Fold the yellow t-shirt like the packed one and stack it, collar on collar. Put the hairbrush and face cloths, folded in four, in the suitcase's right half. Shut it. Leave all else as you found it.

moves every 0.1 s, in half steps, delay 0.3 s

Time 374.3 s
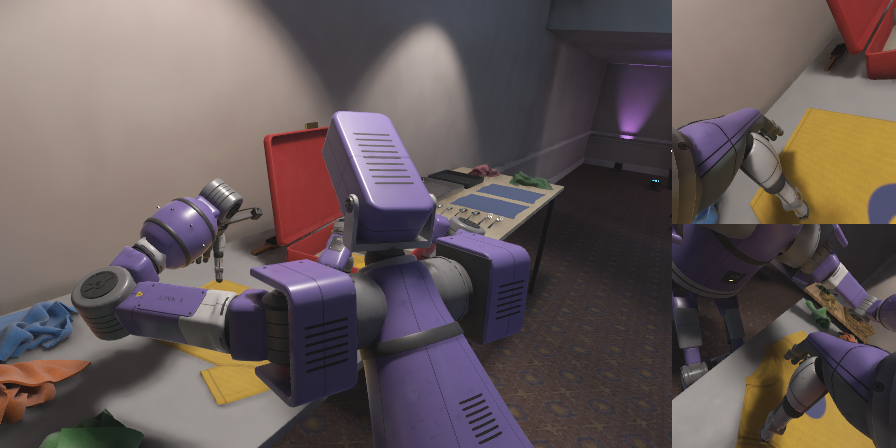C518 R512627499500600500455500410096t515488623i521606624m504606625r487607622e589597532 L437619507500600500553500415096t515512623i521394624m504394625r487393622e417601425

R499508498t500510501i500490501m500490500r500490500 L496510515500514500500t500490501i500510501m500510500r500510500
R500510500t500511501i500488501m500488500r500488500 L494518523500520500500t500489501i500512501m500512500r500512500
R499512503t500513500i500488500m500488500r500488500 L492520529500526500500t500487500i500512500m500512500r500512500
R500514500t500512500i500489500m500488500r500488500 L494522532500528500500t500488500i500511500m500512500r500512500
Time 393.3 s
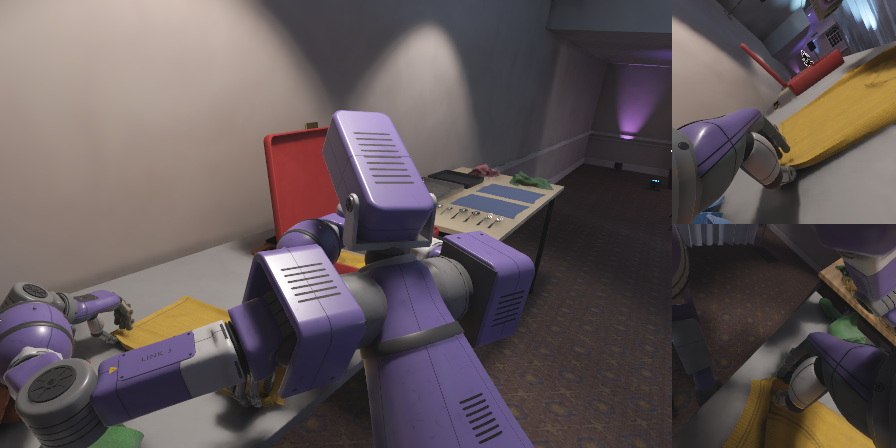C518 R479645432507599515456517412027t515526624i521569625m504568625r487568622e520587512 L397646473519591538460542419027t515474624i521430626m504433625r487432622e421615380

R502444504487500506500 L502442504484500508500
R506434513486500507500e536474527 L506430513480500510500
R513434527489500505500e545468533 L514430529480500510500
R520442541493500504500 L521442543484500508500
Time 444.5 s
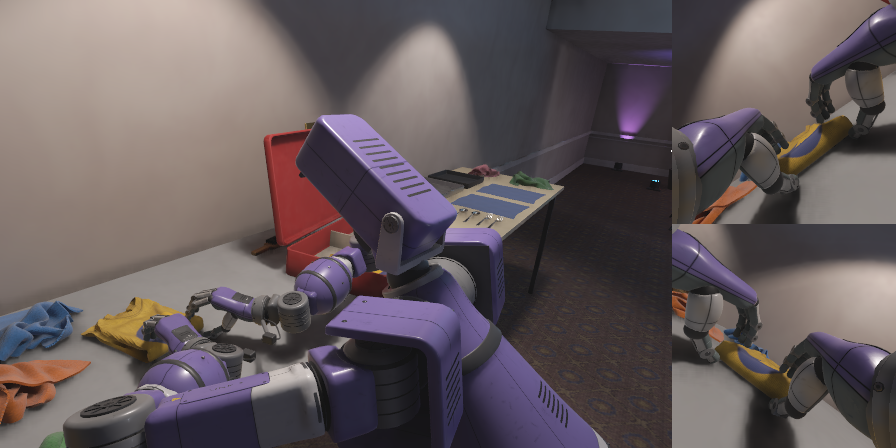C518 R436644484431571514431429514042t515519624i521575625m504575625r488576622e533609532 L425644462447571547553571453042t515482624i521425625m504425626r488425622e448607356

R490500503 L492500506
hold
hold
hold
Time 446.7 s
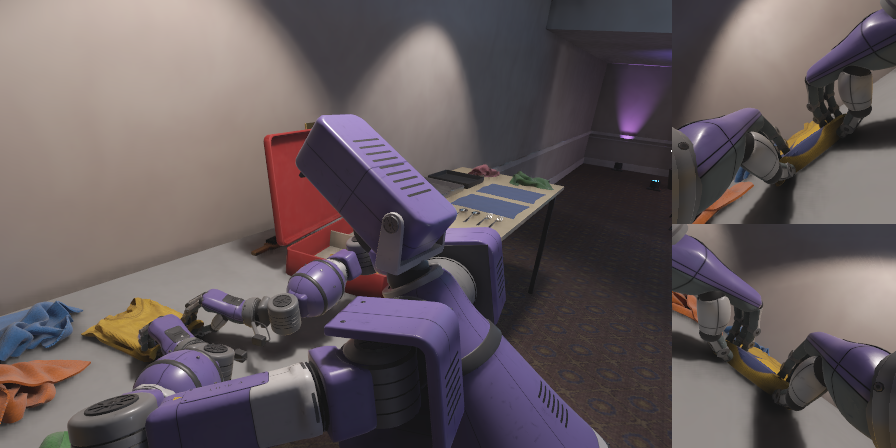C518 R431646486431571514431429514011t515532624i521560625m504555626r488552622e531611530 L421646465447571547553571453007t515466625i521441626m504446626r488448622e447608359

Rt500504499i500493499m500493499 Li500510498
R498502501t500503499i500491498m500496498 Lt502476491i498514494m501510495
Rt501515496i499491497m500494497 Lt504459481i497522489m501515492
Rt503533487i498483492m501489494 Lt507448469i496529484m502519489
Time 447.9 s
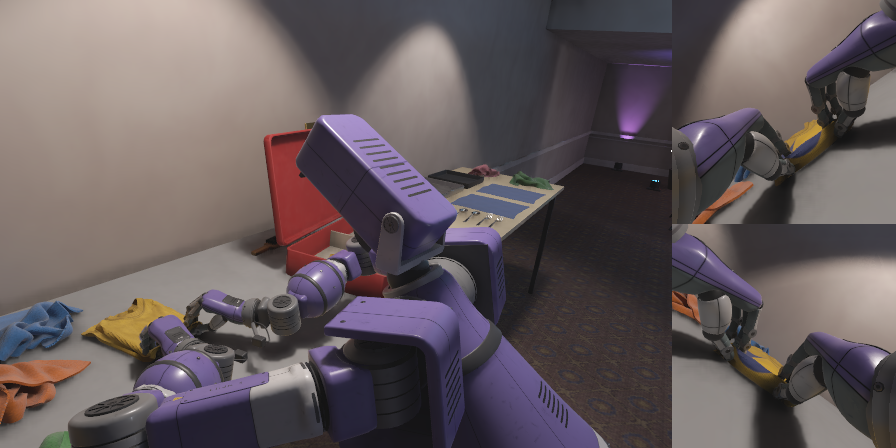C518 R431647486431571514431429514003t516536625i521554626m504553628r487548622e531611530 L421647465447571547553571453002t515464625i522446626m504448627r488453622e448609359

R496456502e498472505 L498454501e497476495
R496448502i497469483e500470504 L496448502i496530484e496470495
R496446502t507551469e500468504 L496448502e496468497
R493446504499500498500i497469483e501466506 L493446504499500498500
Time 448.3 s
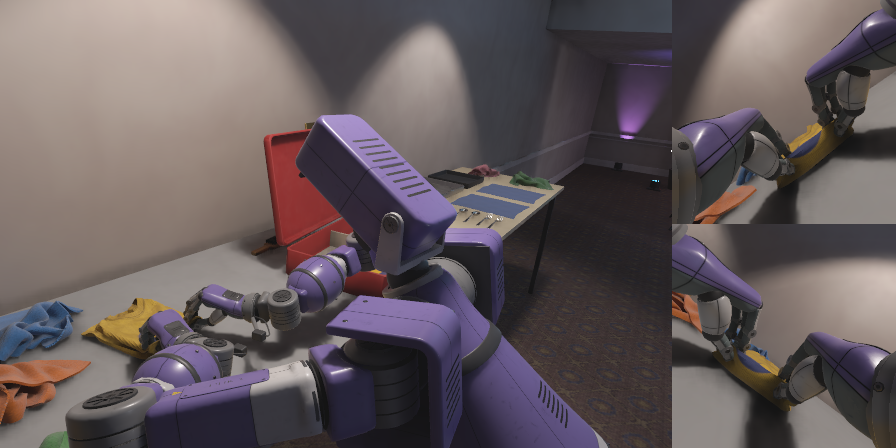C518 R431642486431571514431429514002t516536626i521553626m504553628r487548622e531609531 L421642465447571547553571453002t515464625i522446626m504448627r488453622e447606359

R491450504500500496500e497466504 L489448505498500496500
R486450507500500496500e496464502 L486450507
R482452509e496464500 L482452509498500496500
R480452510498500496500 L480452510496500497500
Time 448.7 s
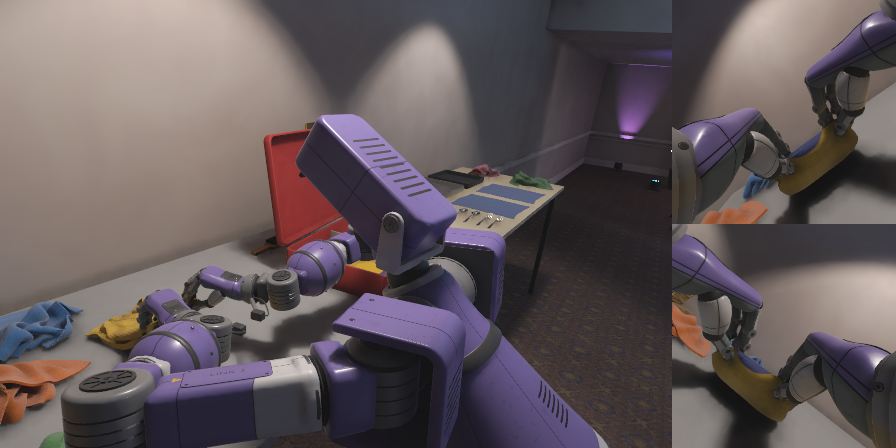C518 R430631486431571514430430514002t515536626i521553626m504553628r487548622e530602532 L420631465448572546554570453002t515464625i522446627m504448627r488453622e446599358

R480452510 L480452510496500497500
R480452510500500496500 L480452510
R480454510500500496500 L480454510498500496500
R480450510498500496500 L480452510498500496500e501464511
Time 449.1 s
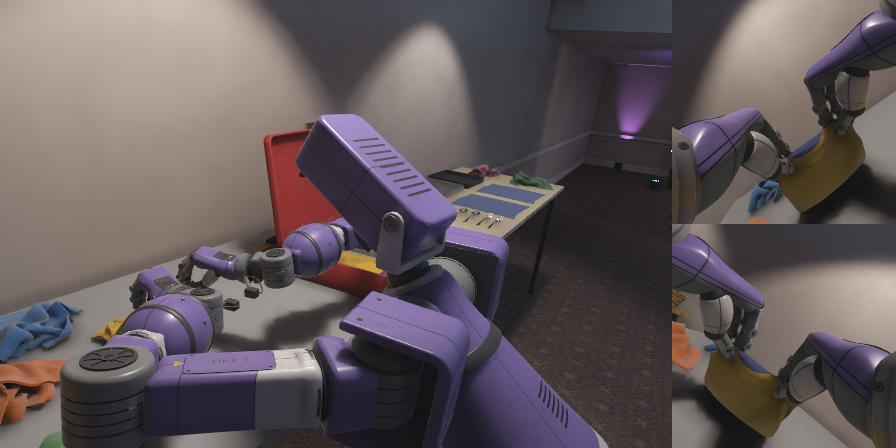C518 R426621488433573513428432515002t515535626i521553626m504553628r487548622e529595532 L416621467449574545555568451002t515464625i522446626m504448627r488453622e446592358

R482450509498500496500e495462494 L482452509496500497500e501462506
R486452507500500496500e496458493 L486452507496500497500e501464506
R489450505 L489448505e503466505
R493448504e502480499 L493446504499500498500e504466505
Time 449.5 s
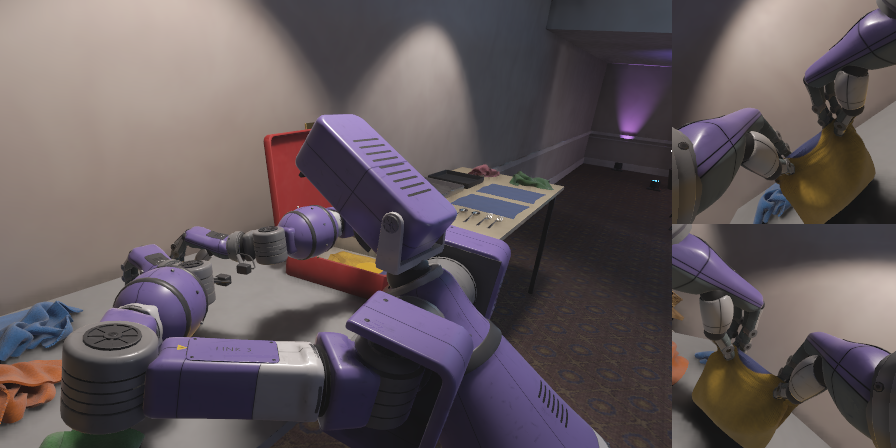C518 R422611490435575513426434515002t515535626i521553626m504553628r487548622e528588531 L412611469451575544556566450002t515464625i522446626m504448627r488453622e446586360

R495448503e499470494 L495450503e505472502
R496450502 L495450503e505474502
R496448502 L496448502e506472504
R496448502 L496448502e507470501
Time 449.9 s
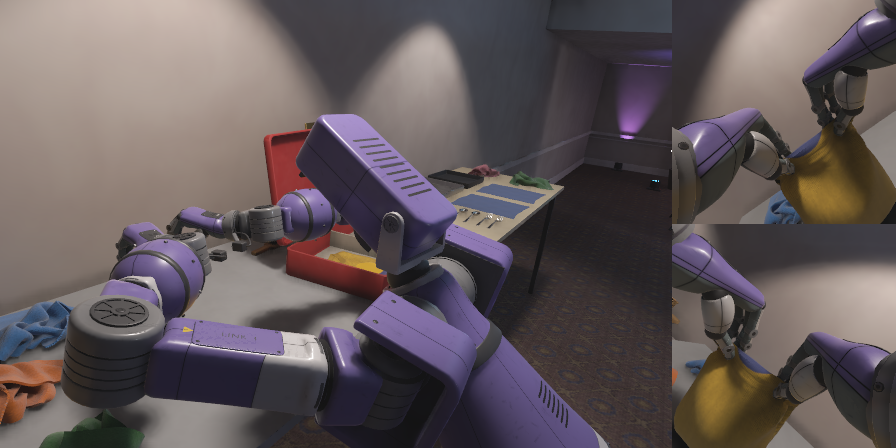C518 R420601491437576513425435515002t515535626i521553626m504553628r487548622e528581530 L410600470452577543557564449002t515464625i522446626m504448627r488453622e447579361

R496448502 L496448502
R496448502 L496448502
R496450502 L496450502
R498448501 L496448502
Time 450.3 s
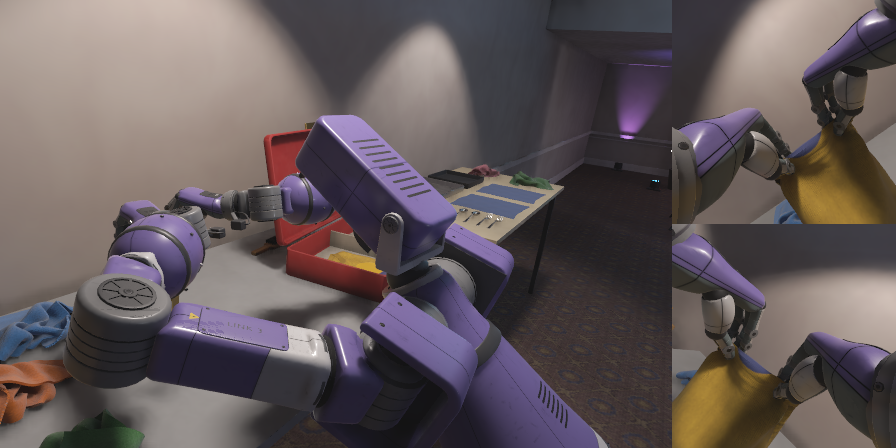C518 R419589492437576513425435515002t515535626i521553626m504553628r487548622e528575529 L409590471452577543557564449002t515464625i522446626m504448627r488453622e448573361

R498448501 L498448501e504486507
R499452503 L500450500e502492508
R498454501 L498456501e504488507
R500460500 L498462501e504486505
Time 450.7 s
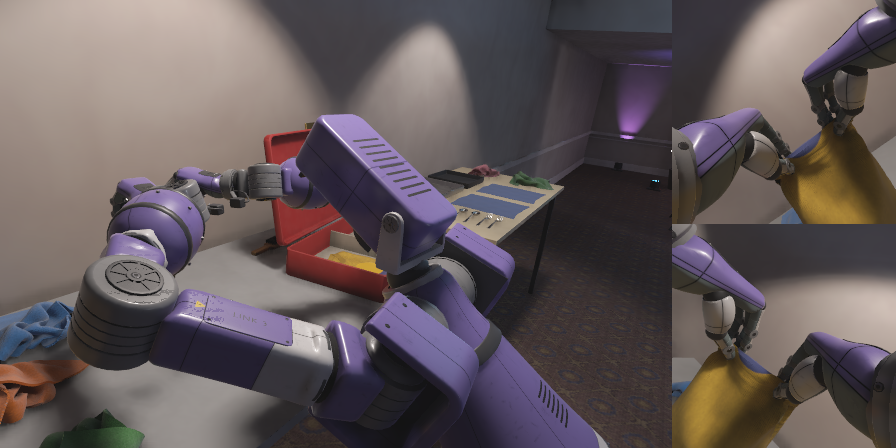C518 R419579492437576513425435515002t515535626i521553626m504553628r487548622e528569527 L408579471452577543557564449002t515464625i522446626m504448627r488453622e449568362

R500470500 L500470500e501494506
R500486500 L500484500e499500503
R500494500 Le498504501
L500498500
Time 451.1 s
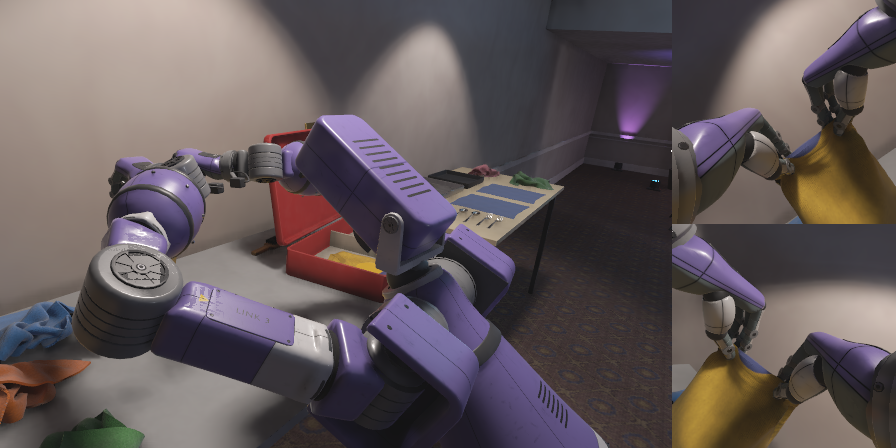C518 R418570492437576513425435515002t515535626i521553626m504553628r487548622e528565525 L408570471452577543557564449002t515464625i522446626m504448627r488453622e450565364

hold
hold
hold
hold
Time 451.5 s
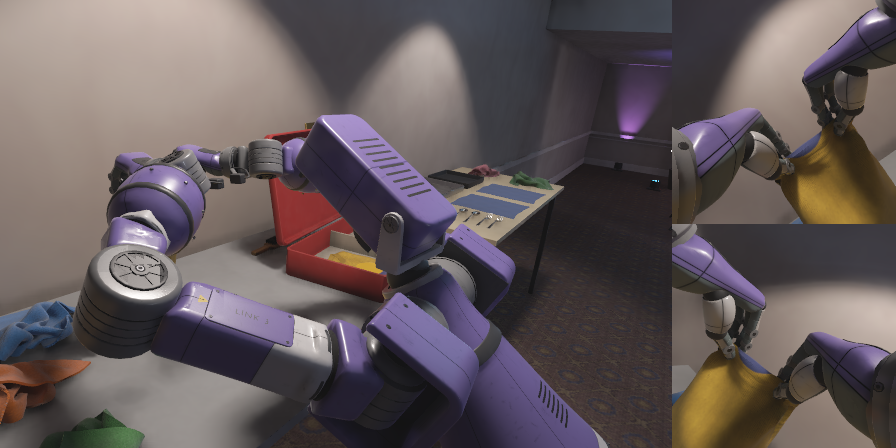C518 R418568492437576513425435515002t515535626i521553626m504553628r487548622e528564525 L408568471452577543557564449002t515464625i522446626m504448627r488453622e450565364

hold
hold
hold
hold
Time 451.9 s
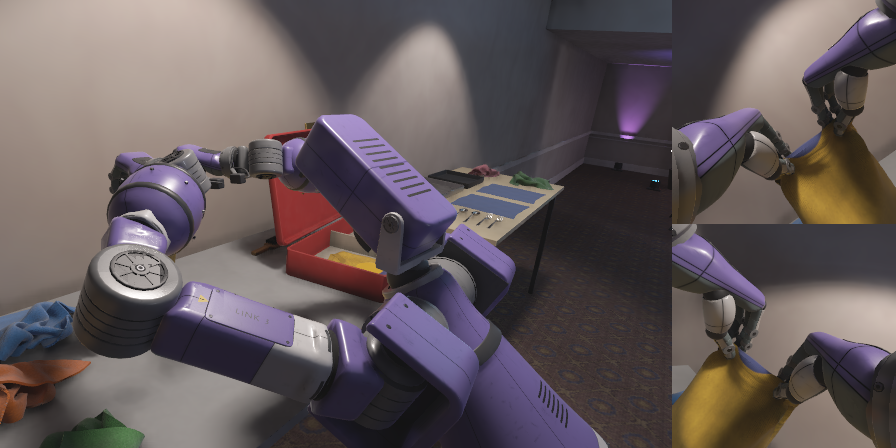C518 R418568492437576513425435515002t515535626i521553626m504553628r487548622e528564525 L408568471452577543557564449002t515464625i522446626m504448627r488453622e450565364

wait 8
B499499500
B499496500
B498494500
L501500502 B497491500
B497489500
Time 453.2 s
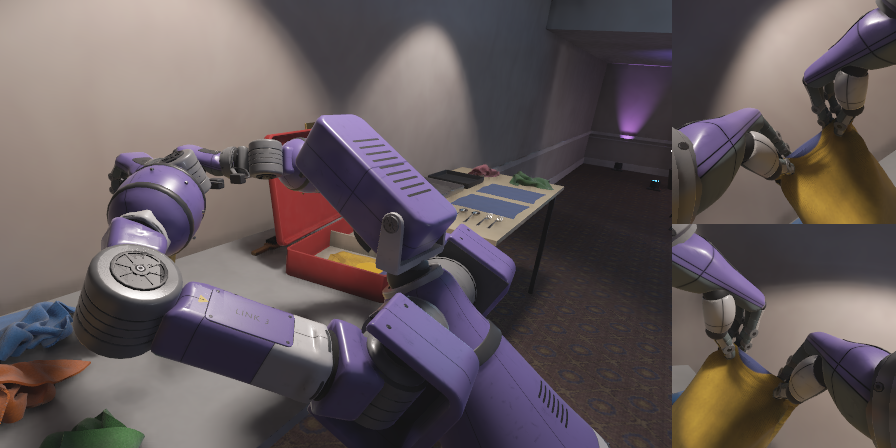C518 R419568492437576513425435515002t515535626i521553626m504553628r487548622e528564525 L408568471452577543557564449002t515464625i522446626m504448627r488453622e450565364

B496486500
B495484499
B495482499
B494480500
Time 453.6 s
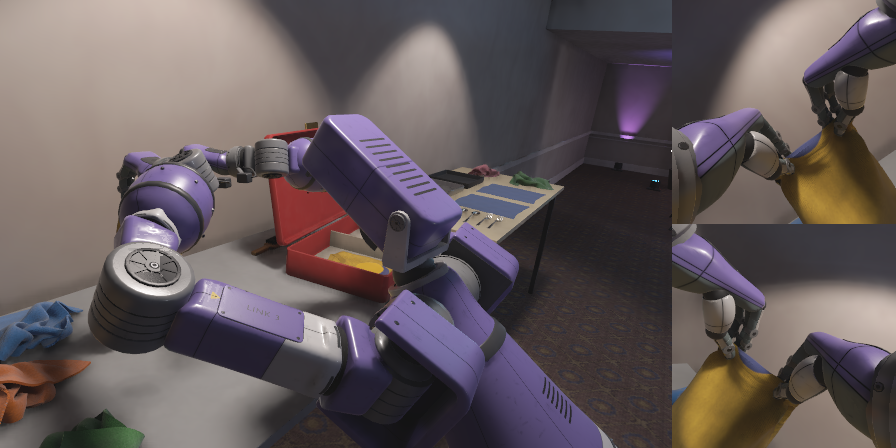C518 R422568495437576513425435515002t515535626i521553626m504553628r487548622e531564527 L411568474452577543557564449002t515464625i522446626m504448627r488453622e453565367

R500500500499500498500 B494477500
R500500500 B493475500
B492473499
B492472499
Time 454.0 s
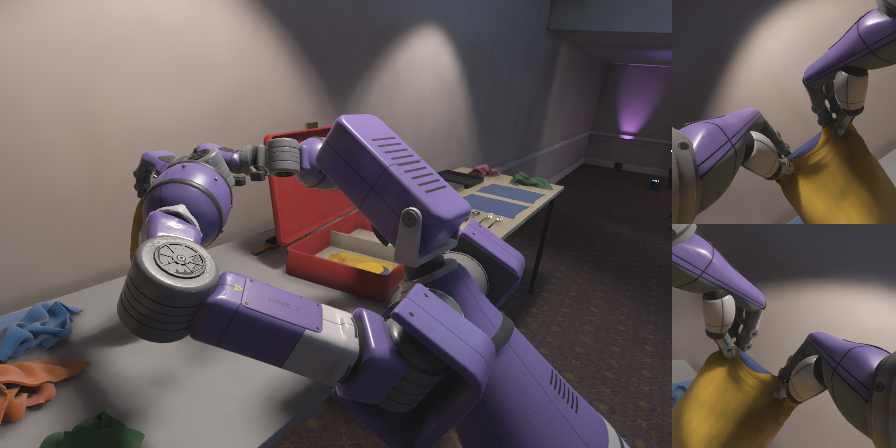C518 R427568501437576513425435515002t515535626i521553626m504553628r487548622e536564533 L417568480452577543557564449002t515464625i522446626m504448627r488453622e458565373

B491470499
B491468500
B490466500
B490464500
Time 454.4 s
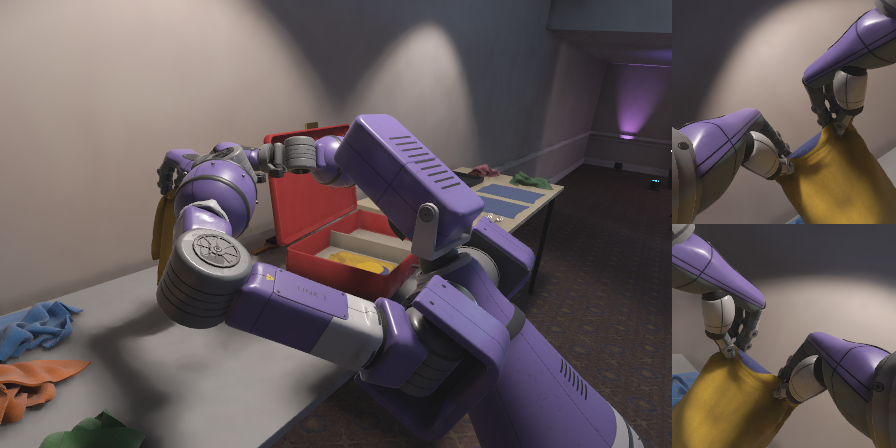C518 R436568510437577513425436515002t515535626i521553626m504553628r487548622e544564542 L425568490452577543557564449002t516464625i522446626m504448627r488453622e466565382

B490464499
B489462499
B489462499
Li496531484 B488461499
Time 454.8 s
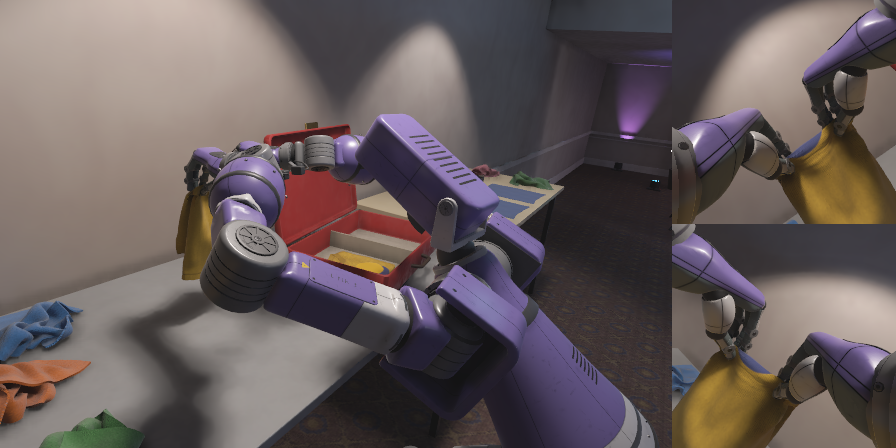C518 R446568522437577513425436516002t515535626i521553626m504553628r487548622e555564552 L436568501452577543557564449001t516464625i522446627m504449627r488453622e476565392

B488460499
Li496531483 B488459500
Lt506450469i496531483 B489459500
B488459499
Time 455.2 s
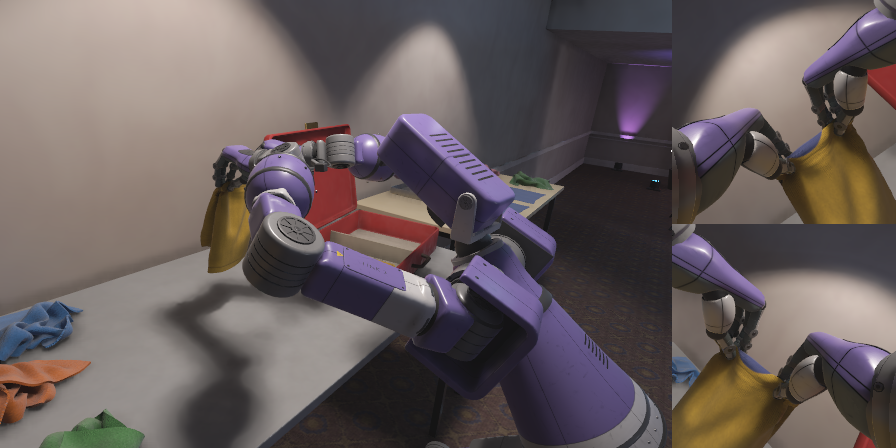C518 R458568534437577513425436516002t515535626i521553626m504553628r487548622e566564565 L448568514452577543557564449001t516464625i522446627m504449627r488453622e487565405

B488459499
B488458499
B488459499
B488459499
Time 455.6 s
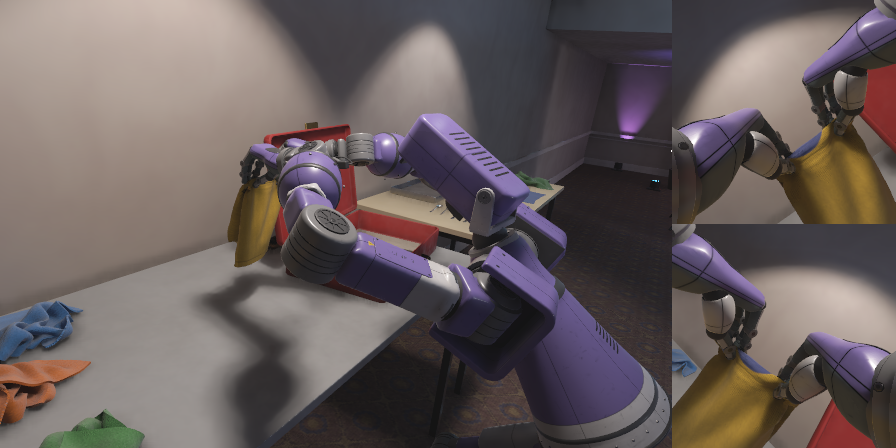C518 R471568548437577513425436516002t515535626i521553626m504553628r487548622e579564578 L460568527452577543557564449001t516464625i522447627m504449627r488453622e500565418

B489460500
B489460500
B489461499
B489461499
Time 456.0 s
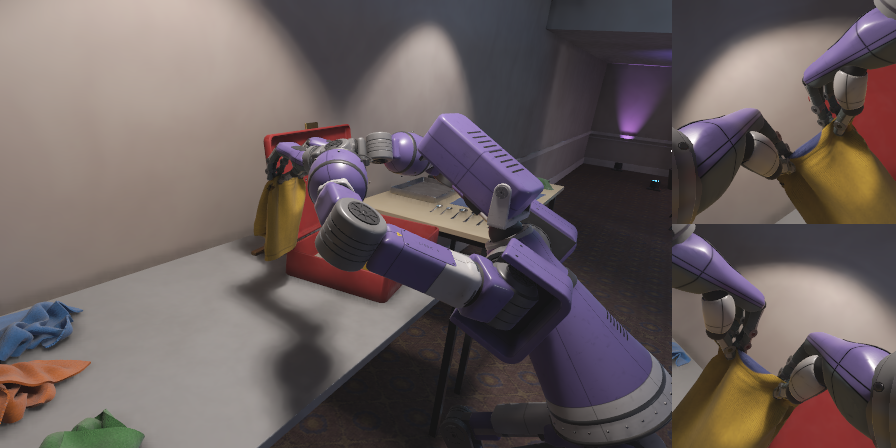C518 R484568561437577513425436516002t515535626i521553626m504553628r487548622e592564591 L473568541452577543557564448001t516464625i522447627m504449627r488453622e512565432

B489463499
B489465500
B490466499
B491467499
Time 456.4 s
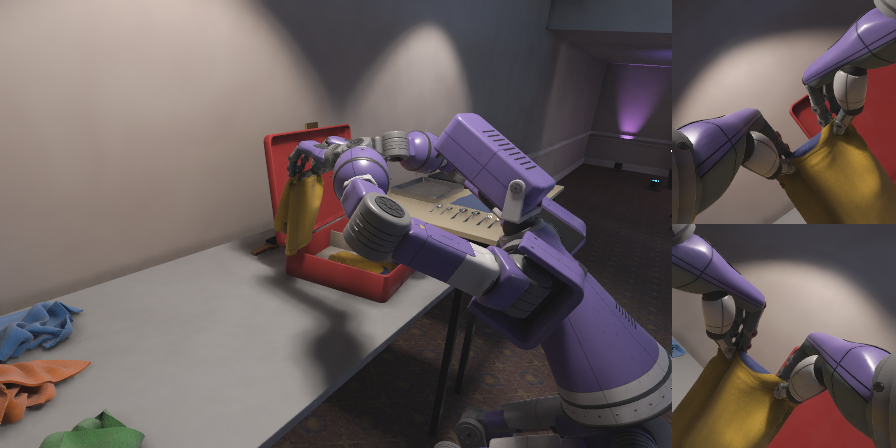C518 R496568574437577513425436516002t515535626i521553626m504553628r487548622e604564604 L485568554452577543557564448000t517464625i522447627m504450627r488453622e524565445

B491468499
B491470500
B492472500
B493474500
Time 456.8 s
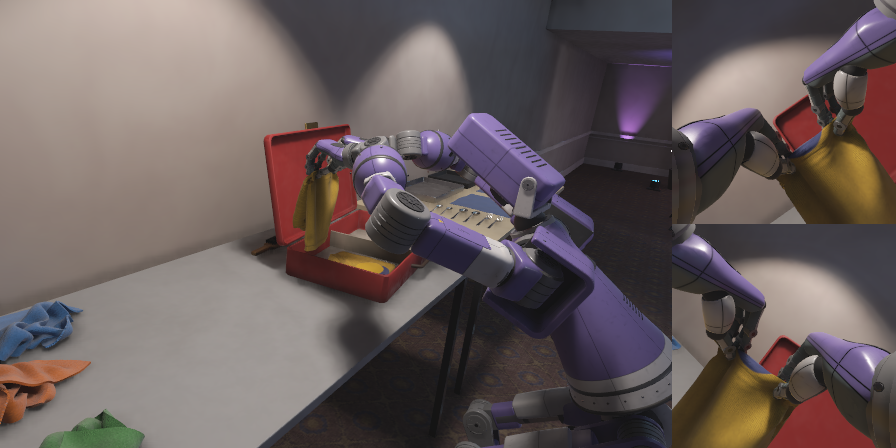C518 R506568585437577514425436516002t515535626i521553626m504553628r487548622e615564615 L495568565453577543556564448000t517464625i522447627m504450627r488453622e534565456

B493477499
B494479499
B494481500
B495483500
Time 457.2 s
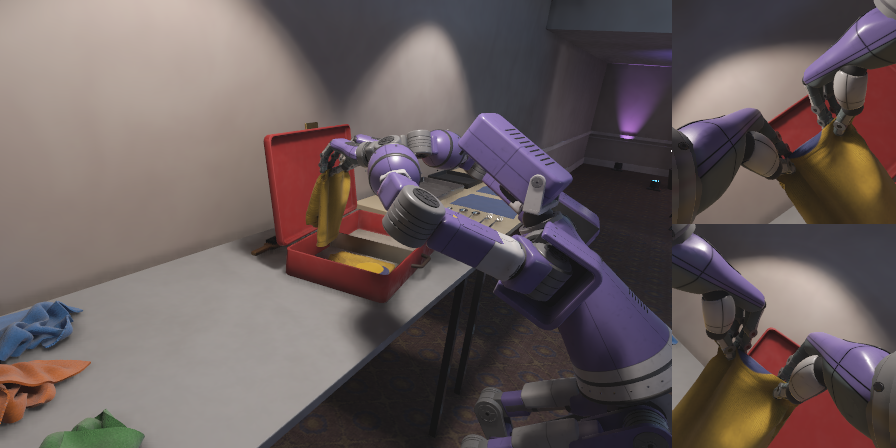C518 R515568594437577514425436516002t515535626i521553626m504553628r487548622e624564624 L504568573453577543556564448000t517464625i522447627m504450627r488453622e543565465

B496485500
B497488500
B497490500
B498493500
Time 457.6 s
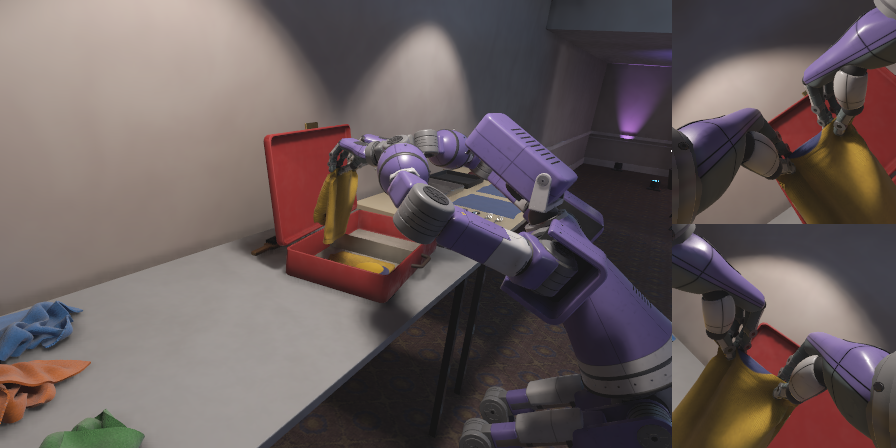C518 R520568600437577514425436517002t515535626i521553626m504553628r487548622e630564630 L510568579453577544556564448000t517464625i522447627m504450627r488453622e549565471

B499495500
hold
hold
hold
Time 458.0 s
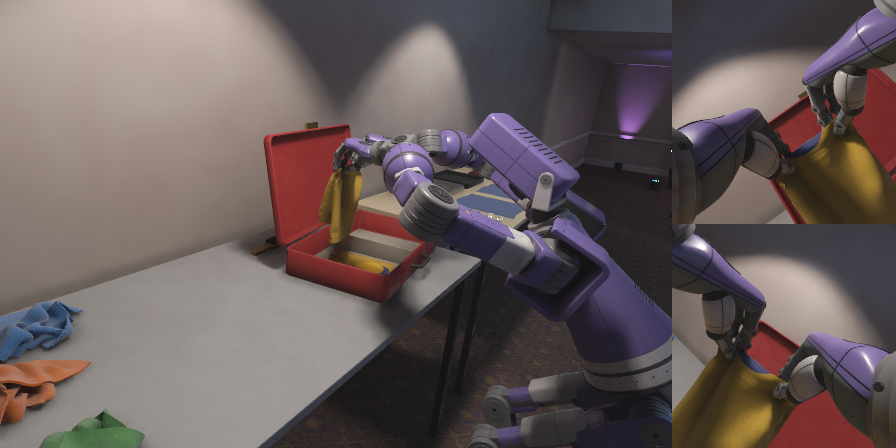C518 R523568603437577514425436517002t515535626i521553626m504553628r487548622e633564633 L512568582453577543556564448000t517464625i522447627m504450627r488453622e552565474

hold
hold
hold
hold
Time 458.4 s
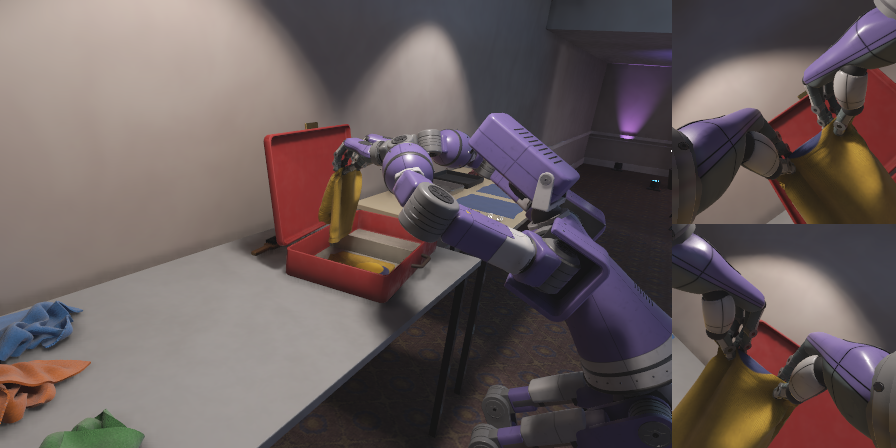C518 R523568603437577514425436516002t515535626i521553626m504553628r487548622e633564634 L512568582453577544556564448000t517464625i522447627m504450627r488453622e552565475

hold
hold
hold
hold
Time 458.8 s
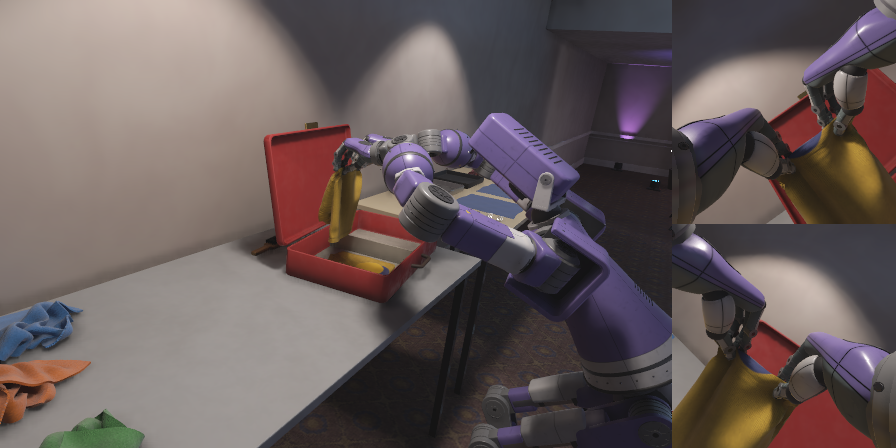C518 R523568603437577514425436517002t515535626i521553626m504553628r487548622e633564634 L512568582453577544556564448000t517464625i522447627m504450627r488453622e552565475

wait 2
R494504505 L494504505
R487508509 L487508509
R480514514 L480514514
R477518516 L477518516
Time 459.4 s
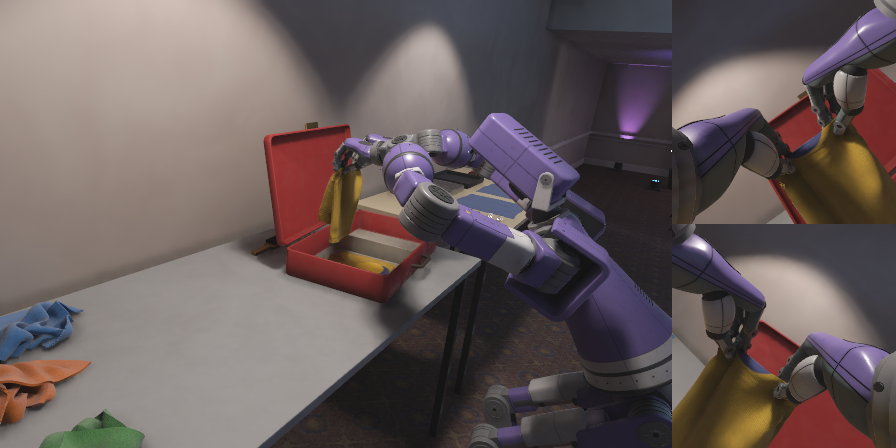C518 R523568603437577514425436516002t515535626i521553626m504553628r487548622e633564634 L512568582453577544556564448000t517464625i522447627m504450627r488453622e552565475

R475522517 L475520517
R475524517 L475524517
R478526515 L478526513
R480528514 L481528511
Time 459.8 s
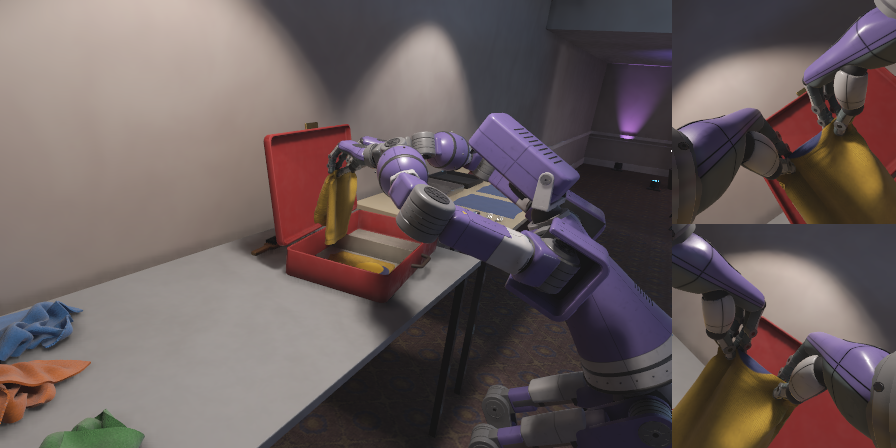C518 R519571606438577514425436516002t515535626i521553626m504553628r487548622e632566634 L508571585453577543557564448000t517464625i522447627m504450627r488453622e552567478

R483530511 L485530510
R487532509e494512501 L487532509e496512506
R490534507e496512502 L488534508
R491536504 L491536504
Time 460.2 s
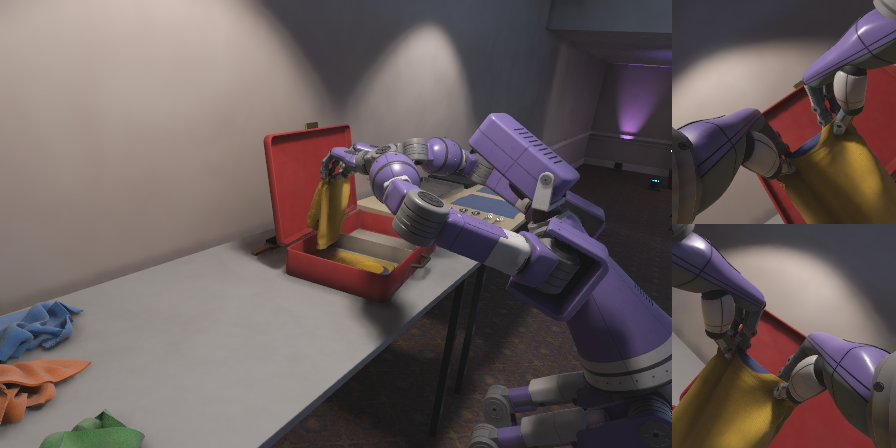C518 R514577609437577514425436516002t515535626i521553626m504553628r487548622e629569634 L503577588453577543556564448000t517464625i522447627m504450627r488453622e550570481

R493536504 L492538502
R496534500 L496536500
R509530496 L507528496
R520522490 L520522490
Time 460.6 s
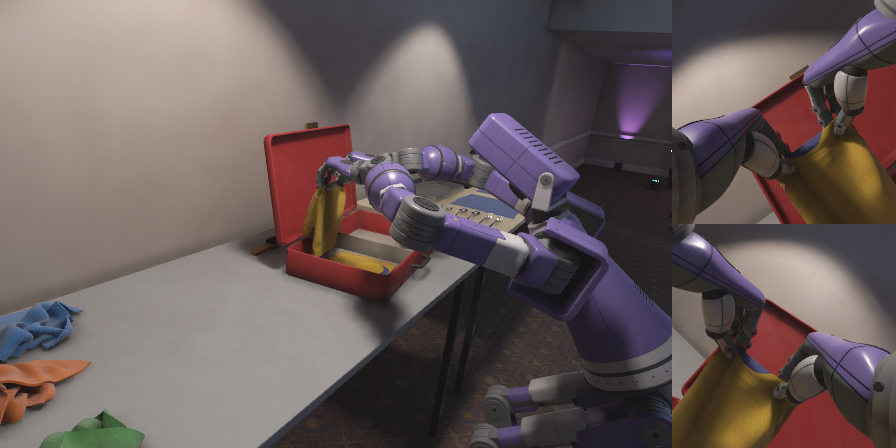C518 R512585611437577514425436517002t515535626i521553626m504553628r487548622e628573634 L501585590453577543557564448000t517464625i522447627m504450627r488453622e549574482

R529514486 L529514486
R532512484 L531514482e502502477
R531514485 L532512484e502500481
R529516486e515500508 L531514485e501500484
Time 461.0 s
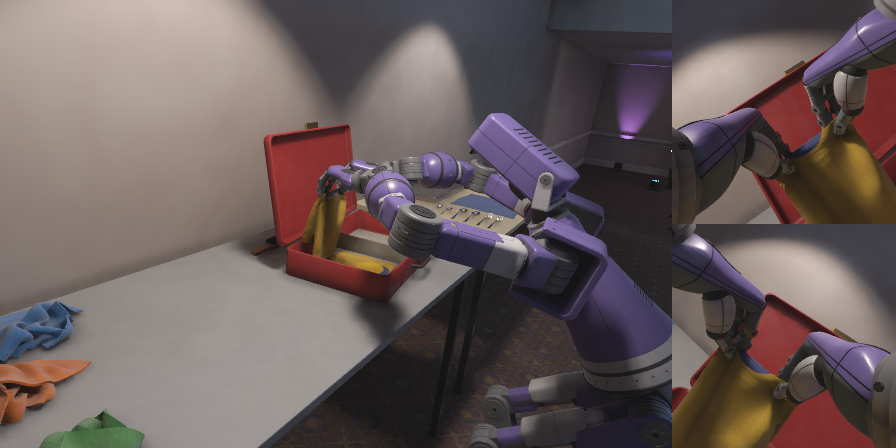C518 R514590609437577514425436517002t515535626i521553626m504553628r487548622e628576635 L503590589453577544556564448000t517464625i522447627m504450627r488453622e548578480

R529518486499500498500 L529518486497500499500e501504484
R530518483498500496500 L528520484496500497500
R529520486 L526520485
R526520485501500497500 L527520487498500496500
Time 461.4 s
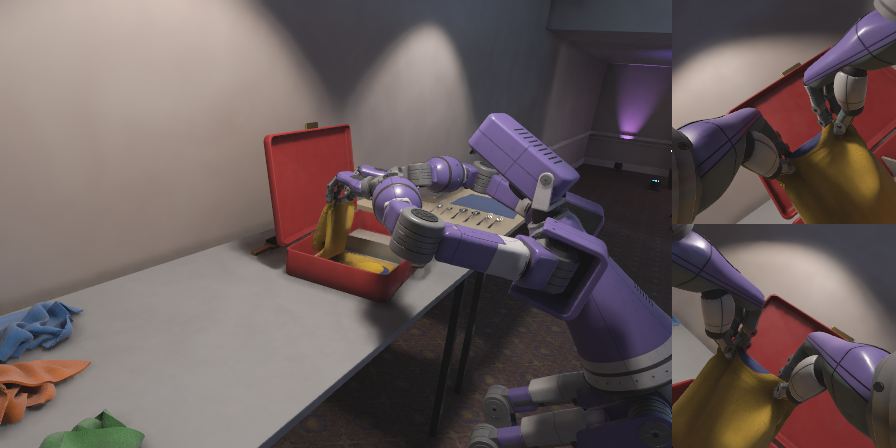C518 R521593606437577514425436516002t515535626i521553626m504553628r487548622e632578638 L510593585452577543556564448000t517464625i522447627m504450627r488453622e549578476

R525518488501500497500 L525518488
R523518489500500496500 L523518489
R518514491 L518514491499500498500
R513510494499500498500 L513510494
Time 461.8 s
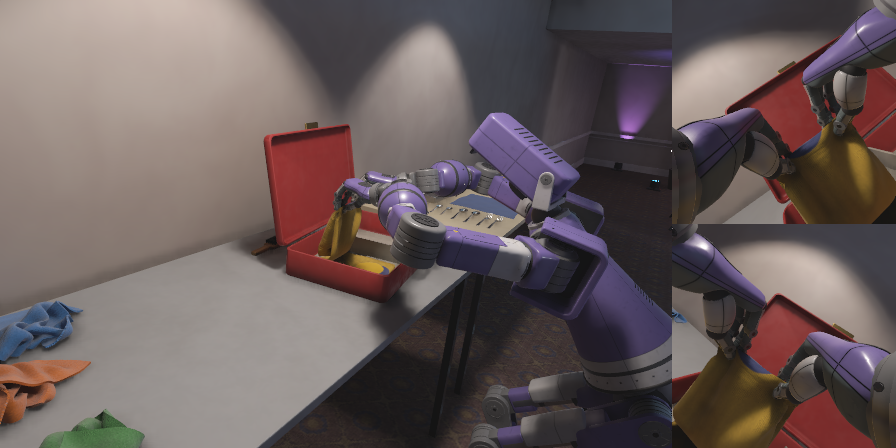C518 R527597603439578514424437517002t515535626i521553626m504553628r487548622e634579639 L516597582454578542558562447000t517464625i522447627m504450627r488453622e549580473

R507506496
L502502499
hold
hold
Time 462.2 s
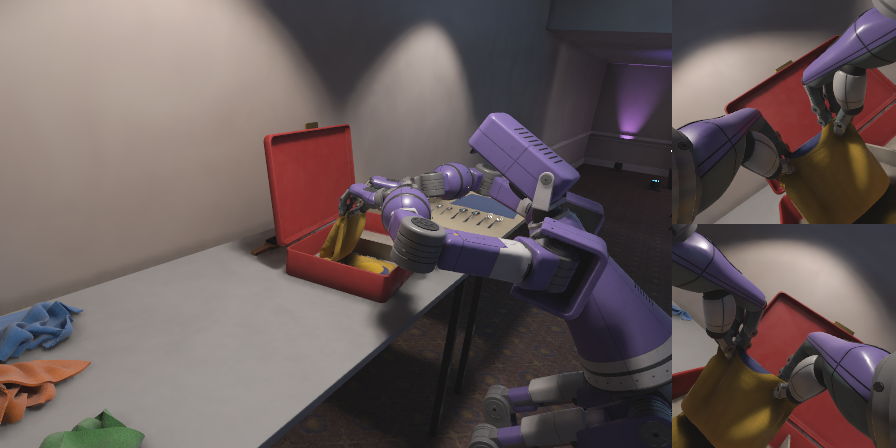C518 R530600601440579513423438517002t515535626i521553626m504553628r487548622e636580640 L519600580455579542558562447000t517464625i522447627m504450627r488453622e549581471

hold
hold
hold
hold
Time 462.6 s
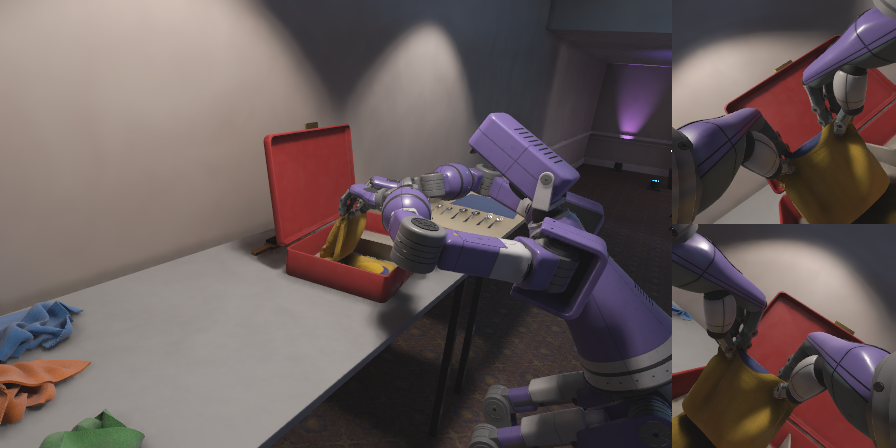C518 R530600601440579513423438517002t515535626i521553626m504553628r487548622e636580640 L519600580455579542558562447000t517464625i522447627m504450627r488453622e549582471

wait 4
R505504497499500498500 L505504497497500499500
R511510495498500496500 L511510495496500497500
R517516494499500494500 L518516491496500495500
R522520491499500494500e506496504 L522522489496500495500e502500495
R523522489499500494500 L523524489496500495500e502498495
R523522489498500492500 L524520490496500495500
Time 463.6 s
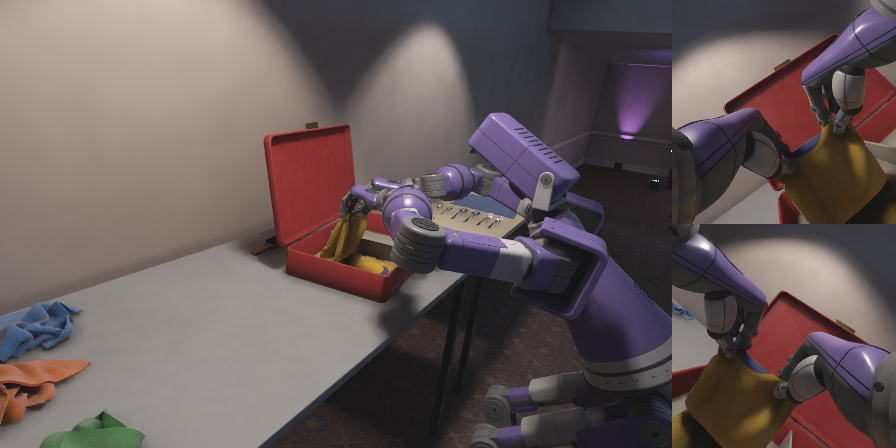C518 R532602600441580513422440517002t515535626i521553626m504553628r487548622e636580641 L521601580456580541559560446000t517464625i522447627m504450627r488453622e549581471

R524524490498500492500 L524520490495500494500
R524524490498500492500 L522524491495500494500
R522522491498500492500 L522524491495500494500
R522522489498500492500 L522524489495500494500
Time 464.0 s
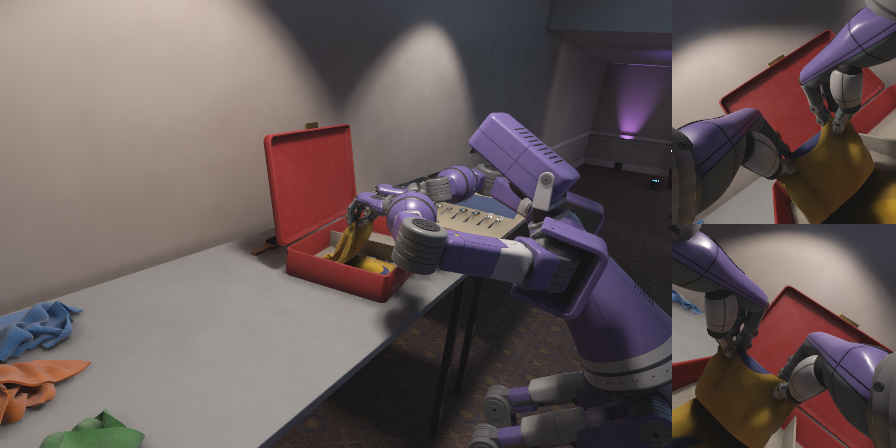C518 R537606598445583512419444518002t515535626i521553626m504553628r487548622e637580641 L526606577458583538561556444000t517464625i522447626m504450627r488453622e549582470

R522524489498500492500 L523522489495500494500
R523524489498500492500 L524524490495500494500
R522522491498500492500 L522524491495500494500
R522522491498500492500 L522524491495500494500e500498500
